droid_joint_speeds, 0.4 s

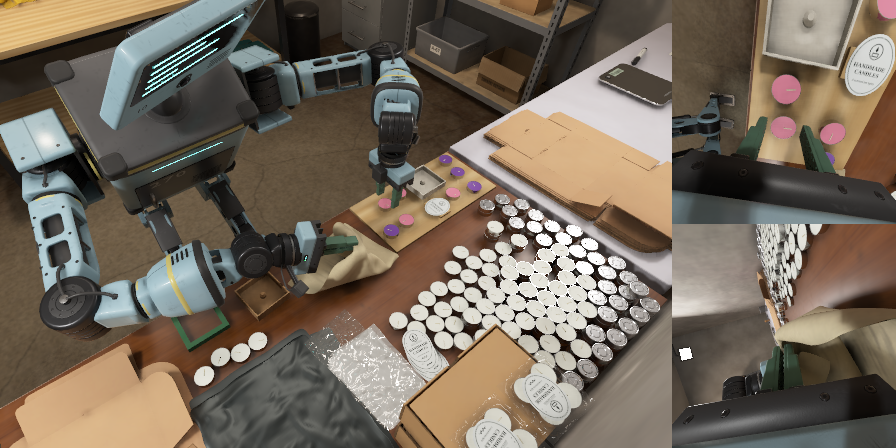R joints 116 15 -84 95 -120 20 -70, 569 176 106, 29 92 -25, -8 -24 -97, 3. L joints 138 73 -95 116 95 -93 132, 467 373 41, 0 0 -100, 100 -2 0, 46. Torso joints 222. Base. Camera 988 -159 789, -53 38 -76, 60 80 -2

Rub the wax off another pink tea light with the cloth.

[0.00, 0.00, 0.00, 0.00, 0.00, 0.00, 0.00, 0.96, -0.02, 0.24, 0.06, -0.12, -0.03, -0.09, 0.03, 0.58, 0.000, 0.000, 0.000, 0.000]
